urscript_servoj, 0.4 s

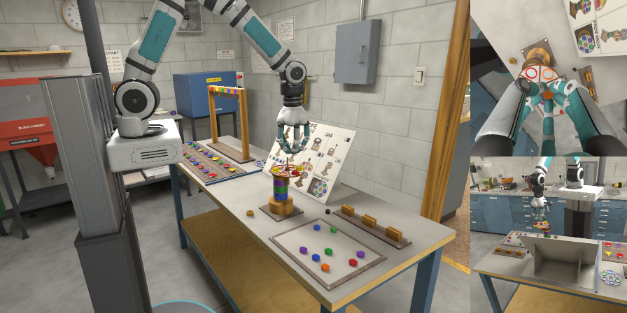R joints 7 23 114 0 43 58, 538 -55 239, 0 0 -100, 43 -90 0, 17, tips 0 -17 146, 15 -5 146, 9 12 146, -10 13 146, -16 -5 146. Torso joints 806. Base. Camera 121 -896 535, 23 92 -32, 96 -26 -6
servoj([0.1157, 0.3979, 1.9878, 0.0010, 0.7534, 1.0044])
rq_move(228)
set_thumb([0.000, -0.017, 0.146])
set_index([0.015, -0.005, 0.146])
set_middle([0.009, 0.012, 0.146])
set_ring([-0.010, 0.013, 0.146])
set_little([-0.016, -0.005, 0.146])
set_torso([0.806])
set_base([0.000, 0.000, 0.0000])

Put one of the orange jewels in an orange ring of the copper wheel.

servoj([0.1077, 0.4171, 1.9899, 0.0023, 0.7320, 1.0077])
rq_move(252)
set_thumb([0.000, -0.010, 0.142])
set_index([0.003, -0.001, 0.139])
set_middle([0.002, 0.003, 0.140])
set_ring([-0.003, 0.004, 0.140])
set_little([-0.004, -0.001, 0.140])
